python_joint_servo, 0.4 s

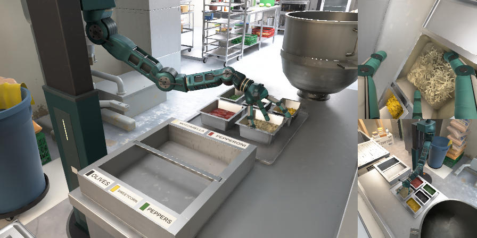R joints 65 49 55 -41 -38 -139, 308 -681 935, 1 -58 -82, 0 82 -58, 135, tips 0 -81 152, 63 37 156, -64 37 156. Torso joints 618. Base. Camera -674 -988 1446, 70 54 -46, 61 -79 -1
arm.servo_j([1.138, 0.848, 0.968, -0.715, -0.659, -2.421])
arm.gripper.move(0.135)
arm.move_thumb(0.000, -0.081, 0.152)
arm.move_index(0.063, 0.037, 0.156)
arm.move_middle(-0.064, 0.037, 0.156)
torso.move(0.618)
base.move(0.000, 0.000, 0.000)

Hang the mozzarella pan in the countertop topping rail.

arm.servo_j([1.137, 0.848, 0.957, -0.725, -0.654, -2.411])
arm.gripper.move(0.148)
arm.move_index(0.099, 0.058, 0.135)
arm.move_middle(-0.099, 0.058, 0.134)
